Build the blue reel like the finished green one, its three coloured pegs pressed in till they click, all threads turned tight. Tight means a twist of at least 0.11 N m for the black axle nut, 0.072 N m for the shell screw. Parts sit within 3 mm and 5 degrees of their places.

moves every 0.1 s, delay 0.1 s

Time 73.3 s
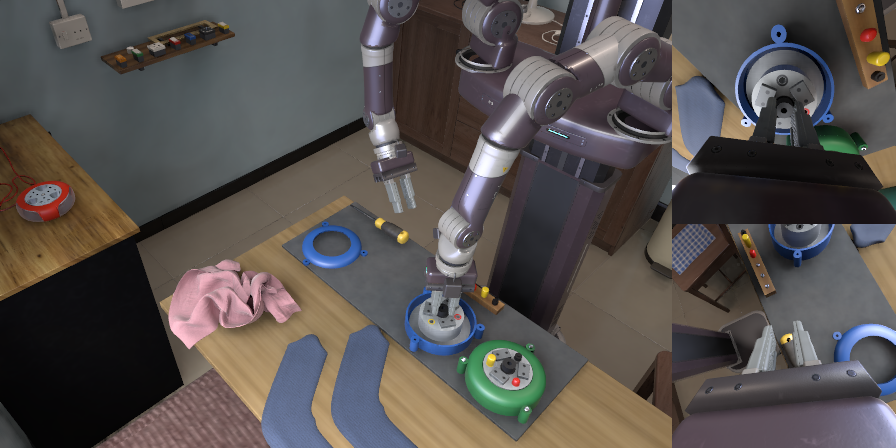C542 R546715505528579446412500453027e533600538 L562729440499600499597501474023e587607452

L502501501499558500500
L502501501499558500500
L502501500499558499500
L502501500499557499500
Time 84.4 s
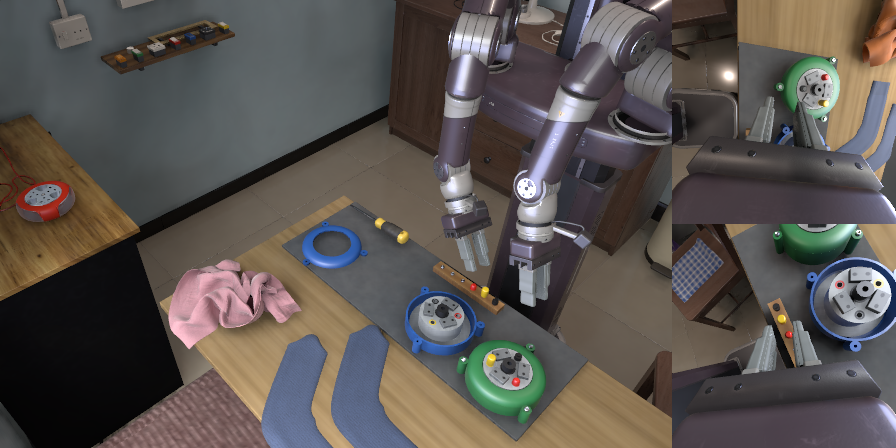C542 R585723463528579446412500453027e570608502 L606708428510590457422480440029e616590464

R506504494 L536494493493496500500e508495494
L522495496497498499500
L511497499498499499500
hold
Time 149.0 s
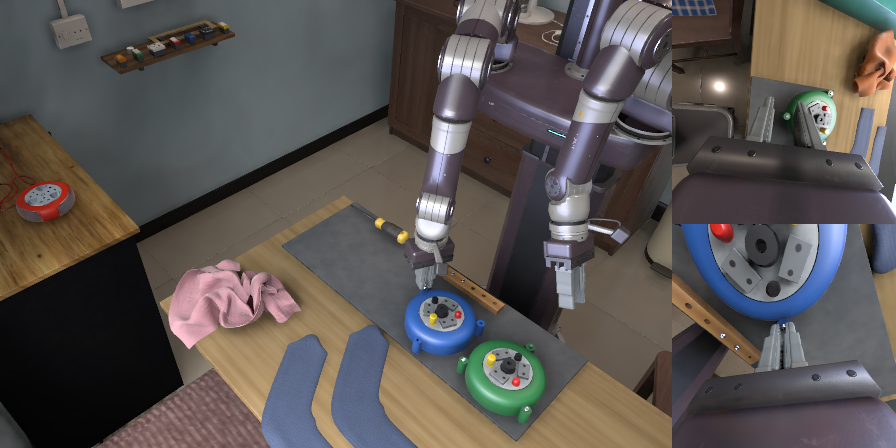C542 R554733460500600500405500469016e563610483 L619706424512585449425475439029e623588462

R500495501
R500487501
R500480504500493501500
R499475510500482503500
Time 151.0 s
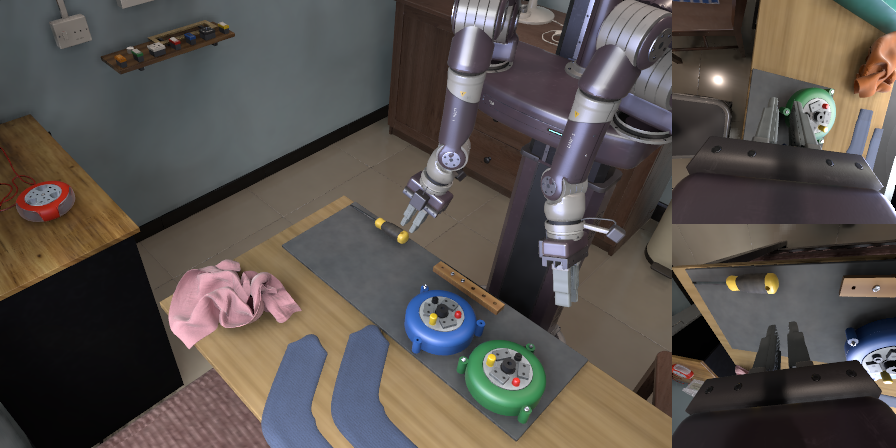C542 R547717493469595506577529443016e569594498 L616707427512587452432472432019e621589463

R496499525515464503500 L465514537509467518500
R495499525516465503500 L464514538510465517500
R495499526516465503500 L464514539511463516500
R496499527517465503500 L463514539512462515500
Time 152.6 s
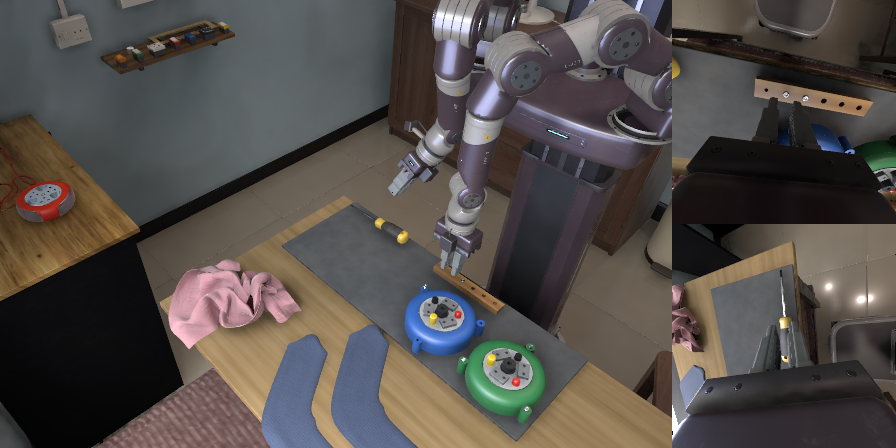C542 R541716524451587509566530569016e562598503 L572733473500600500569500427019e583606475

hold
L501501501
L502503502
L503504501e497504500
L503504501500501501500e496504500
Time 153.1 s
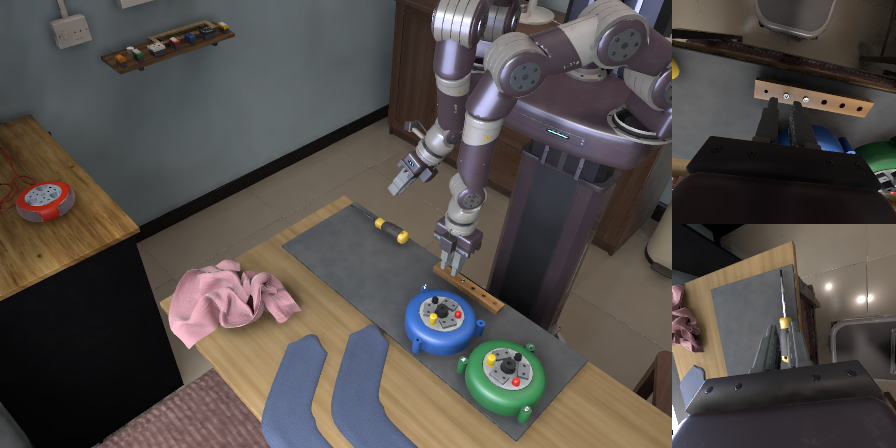C542 R541716523451587509566530569016e562598503 L573734473500600500569500428019e582608475

L503504501e498504500
L502505501e499505501
L502505501e499505501
L501504501
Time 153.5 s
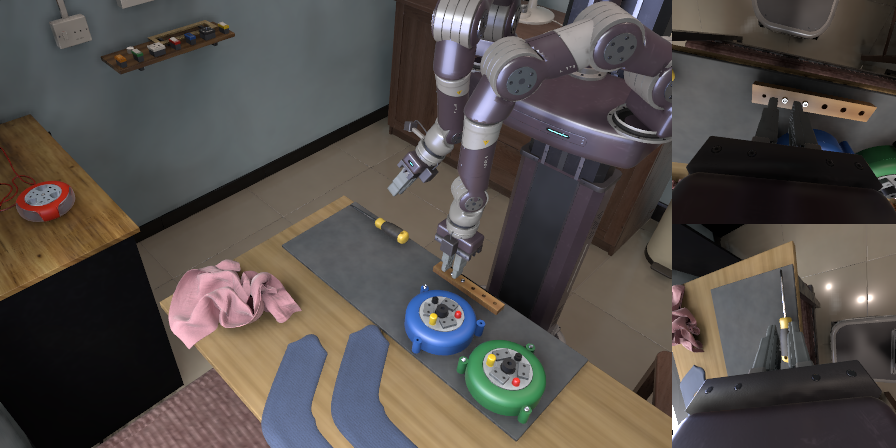C542 R541716523451587509566530569016e562598503 L573737474499600500568501427019e581610475

L501504501
L502505500
L501505500
L501504500
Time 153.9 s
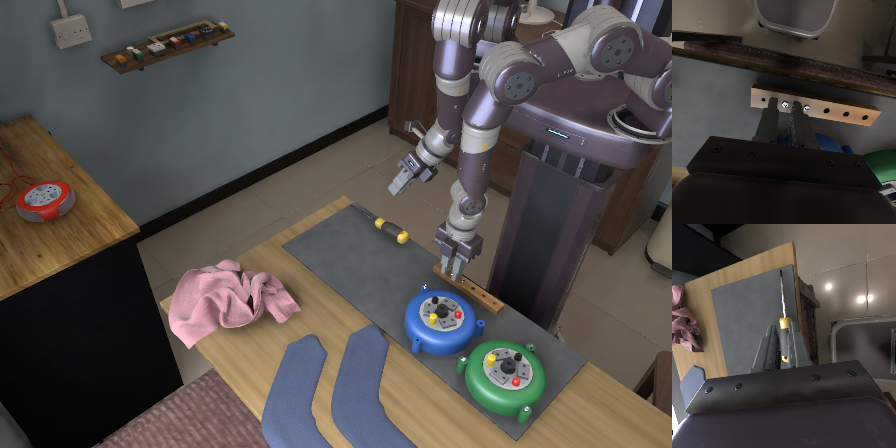C542 R541716523451587509566530569016e562598503 L573739474499600500568501427019e581612475

L501503500
L501499500
hold
hold
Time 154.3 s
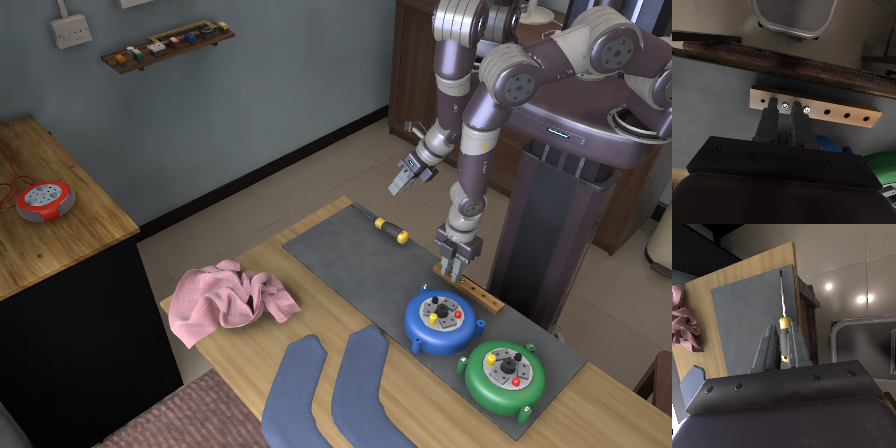C542 R541716523451587509566530569016e562598503 L573739474499600500568500427019e581612475

hold
hold
hold
L501499500500500500481
hold
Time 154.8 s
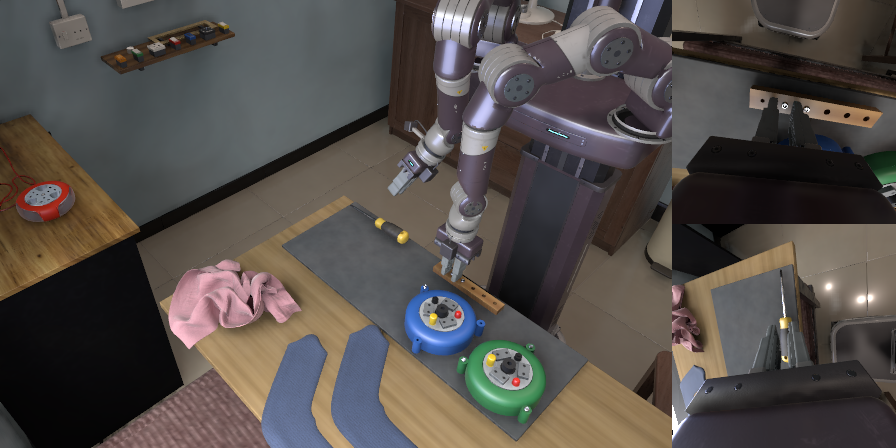C542 R541716524451587509566530569016e562598503 L573739474499600500568501427019e581612475

hold
hold
L501494501
L501482501
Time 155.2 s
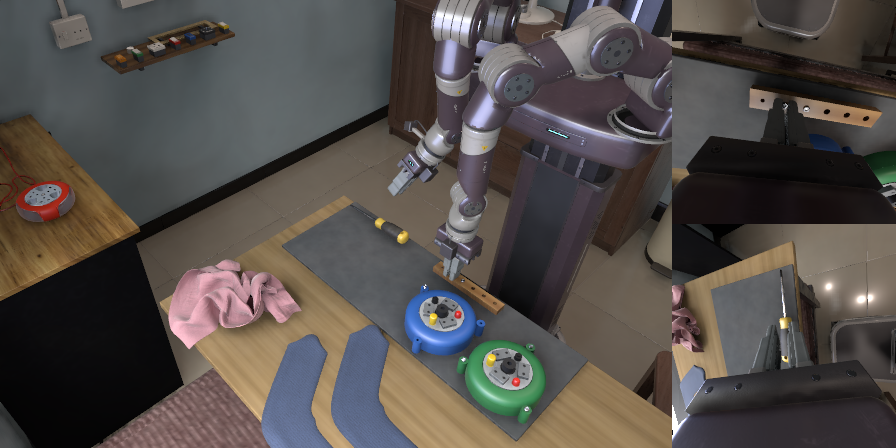C542 R541716523451587509566530569016e562598503 L573739474499600500568500427008e581611475

L500471498
L498465495
L494463487e510467491
L487465474500499499500e512470483
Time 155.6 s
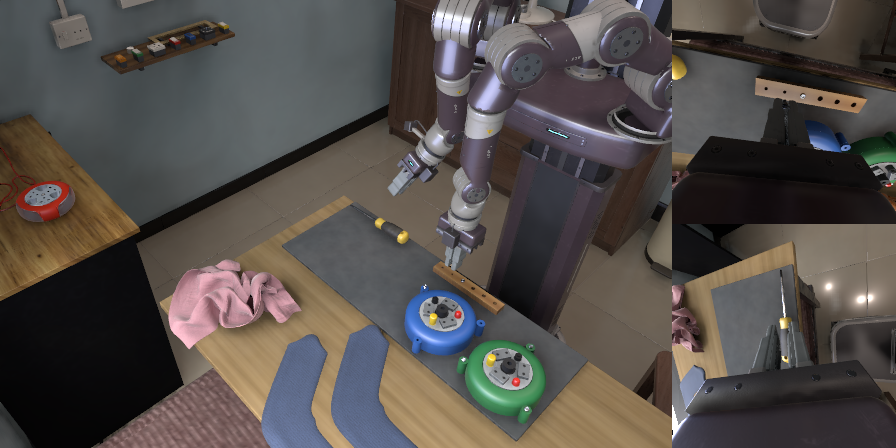C542 R541716524451587509566530569016e562598503 L572726472499600500568501427008e584597473

L482470463500498499500e509480476
L478479456500498499500e506489473
L476489453499498500500e503501472
L476497452499498500500
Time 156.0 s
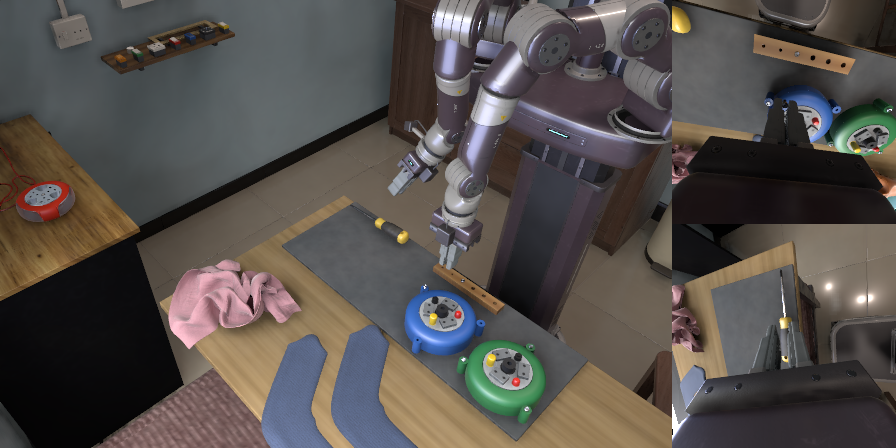C542 R541716523451587509566530569016e562598503 L564715456500600501570500429007e587592461

L476504452499498500500
L476510453499498500500
L478516457499498501500
L481521463499498501500
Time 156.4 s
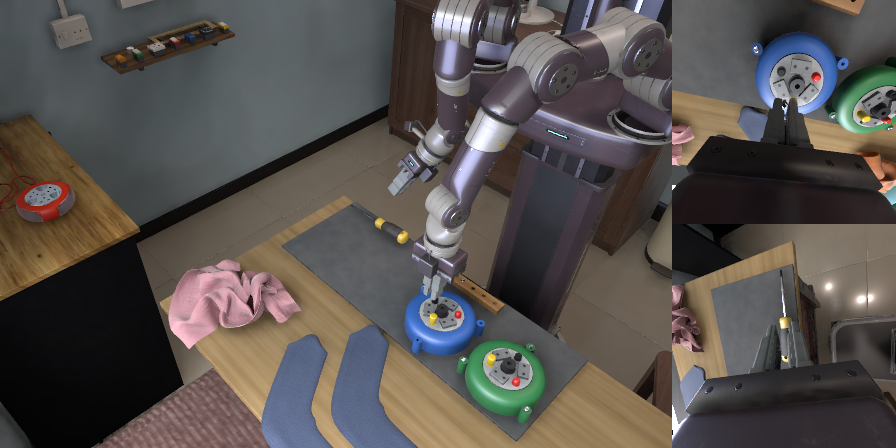C542 R541716523451587509566530569016e562598503 L553718435501600501572500431007e587604450

L486522472
L491519482
L495514491
hold
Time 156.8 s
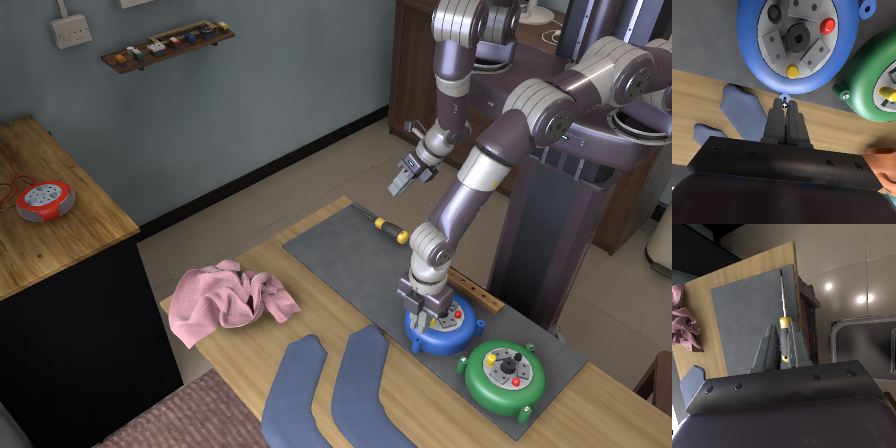C542 R541716523451587509566530569016e562598503 L547727424501600500573500432007e586617446

hold
hold
hold
hold
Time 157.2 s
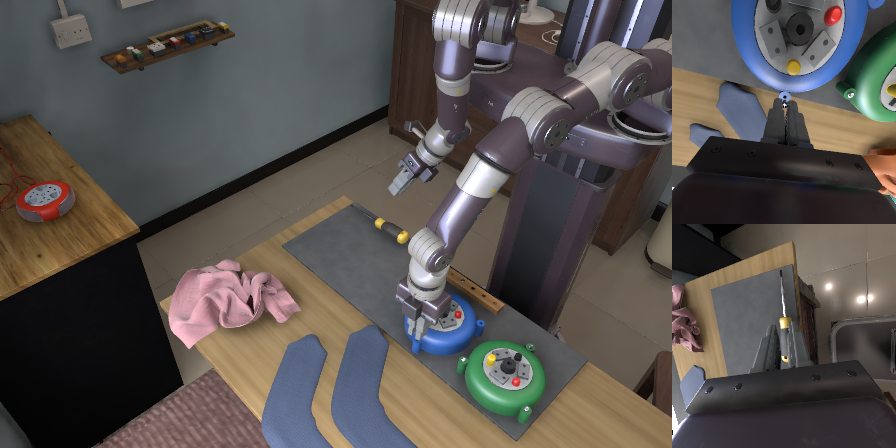C542 R541716523451587509566530569016e562598503 L547728423500600500573500432007e586617446

L501500500
L501501500
L500503500
L500504500
L501505500
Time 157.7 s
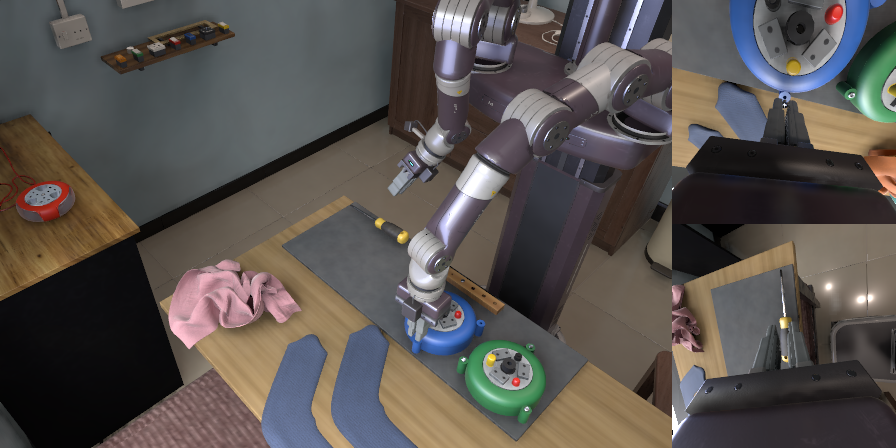C542 R541716523451587509566530569016e562598503 L547729423500600500573500432007e586619446

L501504500
L501502500
L501502501
L501502501
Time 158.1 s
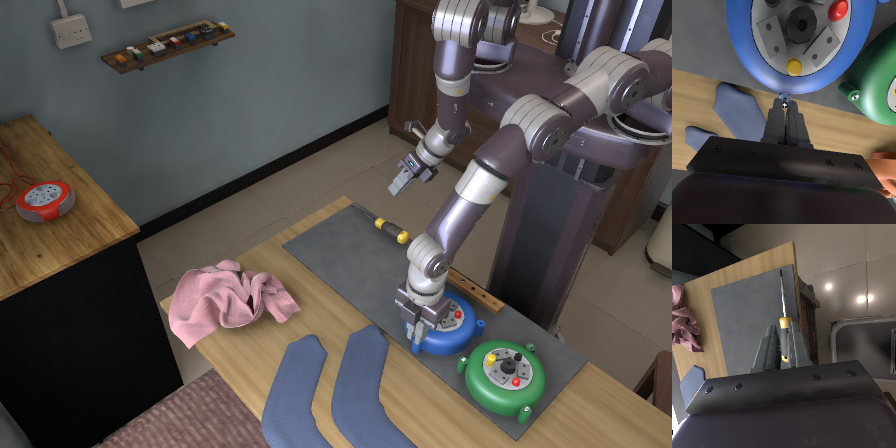C542 R541716523451587509566530569016e562598503 L547731423500600500573500432007e587621446

L501501501
L501501500
L501502500
hold
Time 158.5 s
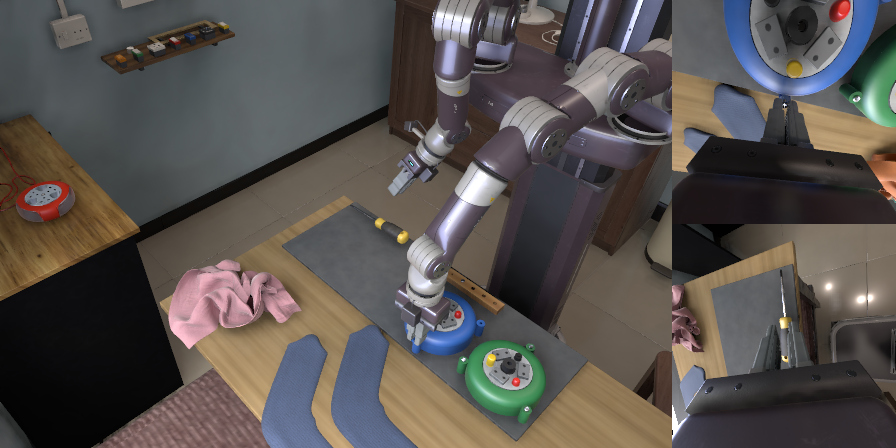C542 R541716523451587509566530569016e562598503 L547732423500600500573500432007e587622446

L500501501
L501502501
L501499501
hold
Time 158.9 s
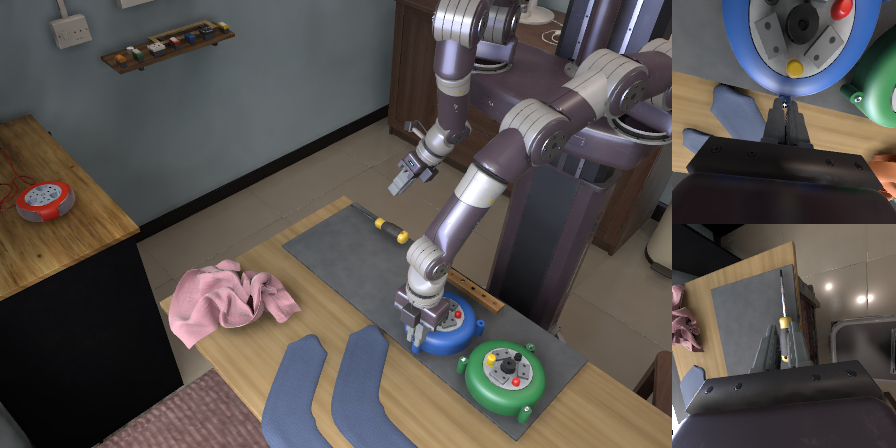C542 R541716523451587509566530569016e562598503 L547733423500600500573500432007e587622446

hold
hold
hold
hold
L501497501
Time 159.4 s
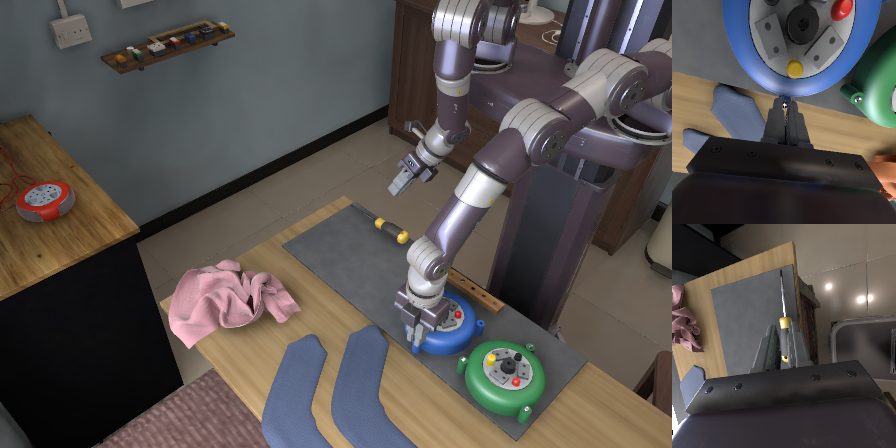C542 R541716523451587509566530569016e562598503 L547733423500600500573500432007e587622446

L501496501
hold
hold
hold
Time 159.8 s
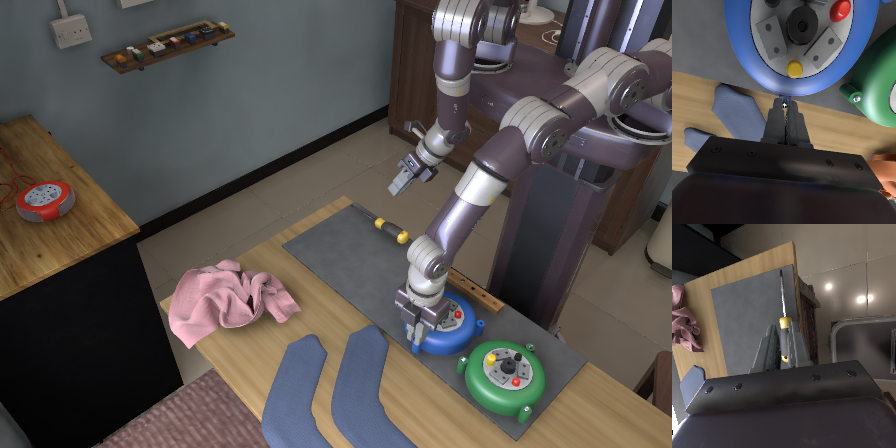C542 R541716523451587509566530569016e562598503 L547732423500600500573500432007e586621446

L501500500
hold
L500500500
L499500499
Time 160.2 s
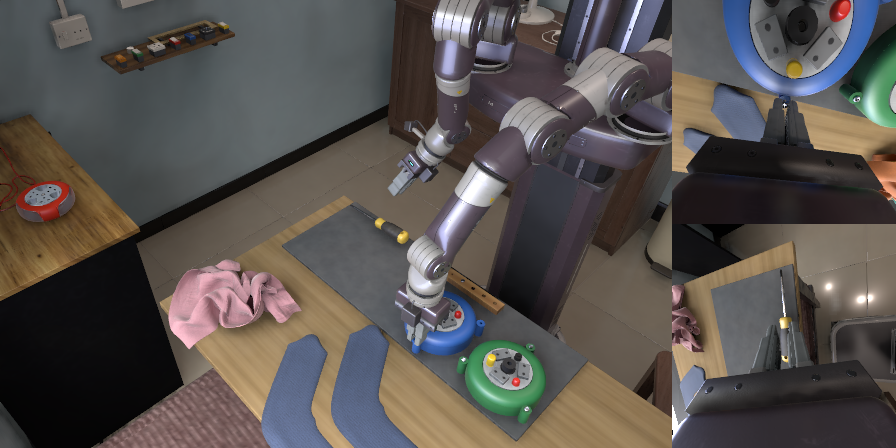C542 R541716523451587509566530569016e562598503 L547732423500600500573500432007e587622446

hold
L500501500
hold
hold
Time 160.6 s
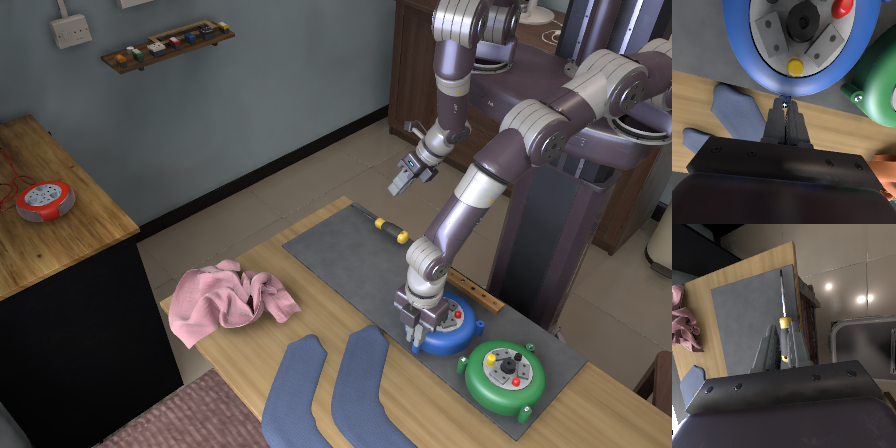C542 R541716523451587509566530569016e562598503 L546733423500600500573500432007e587623446

L501499500
L501498500
L500498501
L500498502
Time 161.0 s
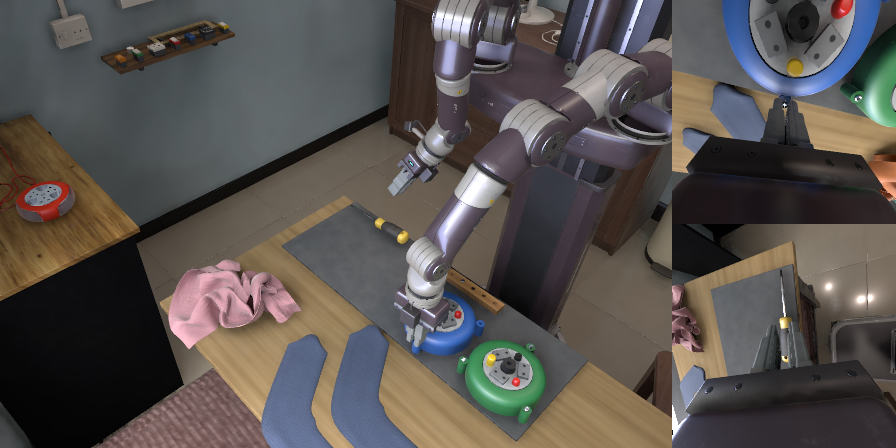C542 R541716523451587509566530569016e562598503 L546732423500600500573500432007e587623446

L500500502
L501501501
L501501500
hold
hold
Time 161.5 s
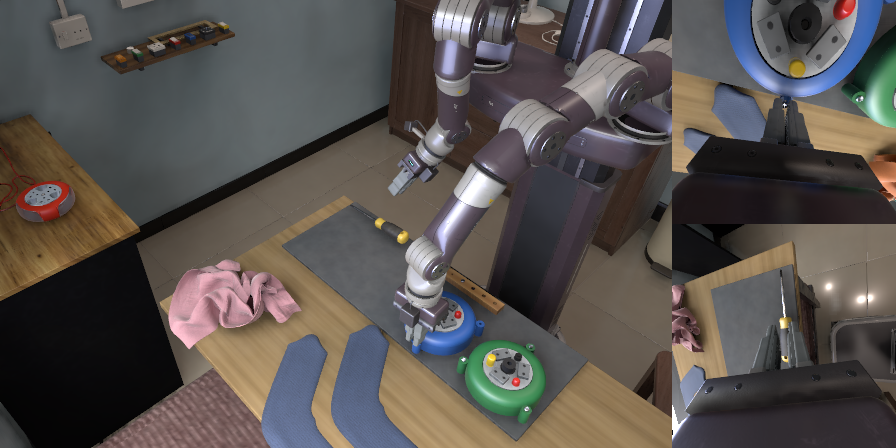C542 R541716524451587509566530569016e562598503 L546733423500600500573500432007e586623446

L501499500
L501498500
L502498500
L503498500
L503500500
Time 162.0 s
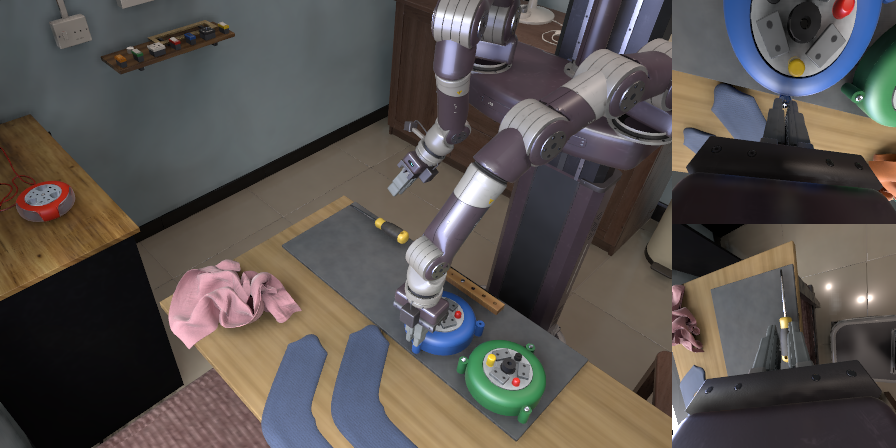C542 R541716523451587509566530569016e562598503 L546732423500600500573500432007e586622446

L502501500
L501501500
hold
hold
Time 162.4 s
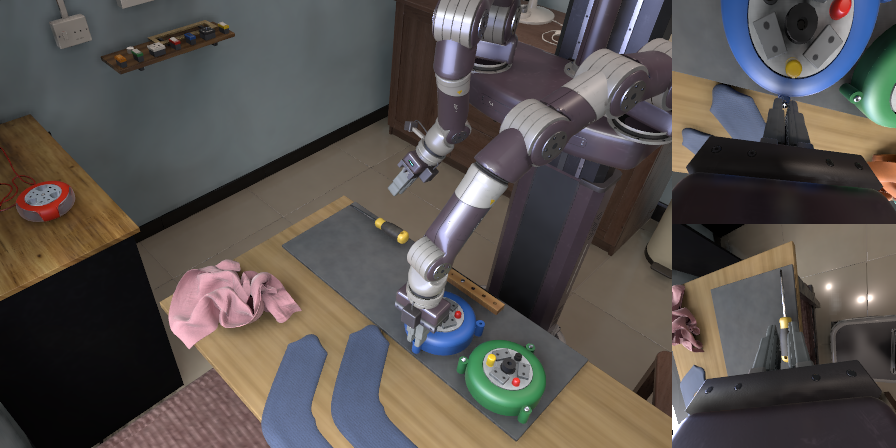C542 R541716523451587509566530569016e562598503 L547733423500600500573500432007e587623446

L501499501
L501498501
L499498500
L498498500
L499500500
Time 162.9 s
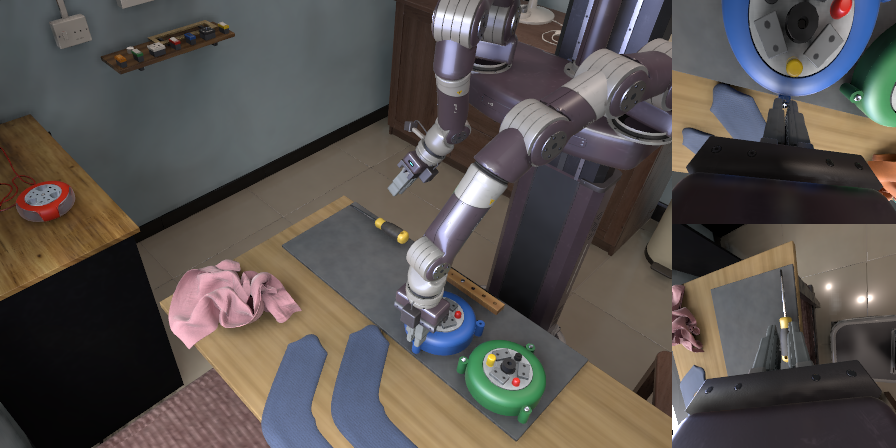C542 R541716523451587509566530569016e562598503 L546732423500600500573500432007e587623446

L500501500
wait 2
L501499500
L501498500
L501498501
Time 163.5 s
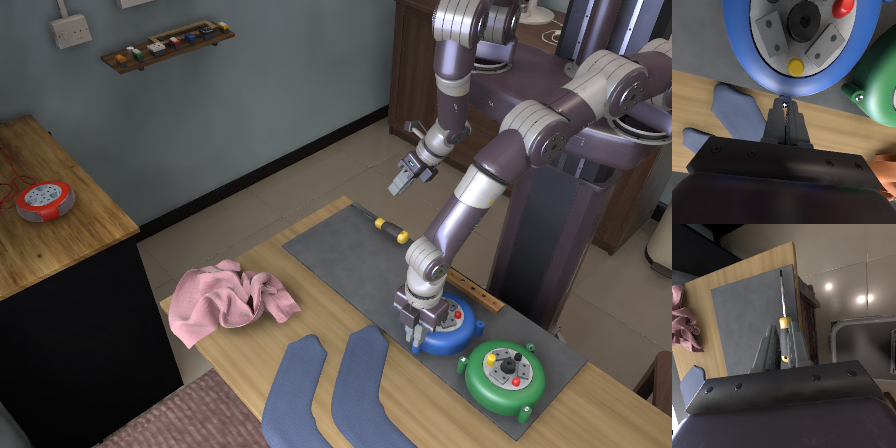C542 R541716523451587509566530569016e562598503 L546733423500600500573500432007e587623446

L501498502
L501500502
L501501501
L501501501
